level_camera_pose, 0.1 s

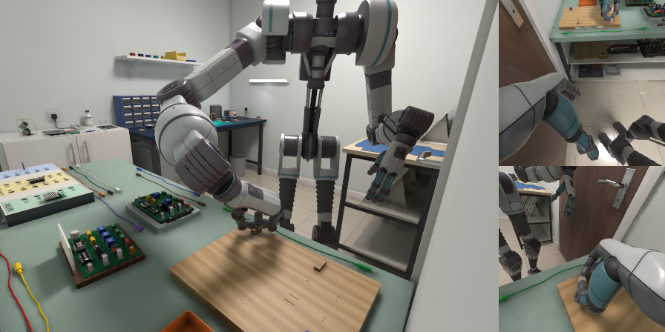R 32 347 556, 2 94 34, 100 -3 2, 3, tips 25 40 133, 27 73 135, 9 55 79. L 448 326 837, -22 88 42, 33 -34 88, 119, tips 21 14 152, 30 -130 154, 6 -130 154. Base. Camera 376, 1 31 95, 100 -2 0
R508587389502594534600497502003t500500500i500500500m500500500 L612582459478588542533466588119t500500500i500500500m500500500 B500500500

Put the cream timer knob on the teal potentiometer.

R506581390504594534600497495000t500504498i501495498m500501499 L612582460
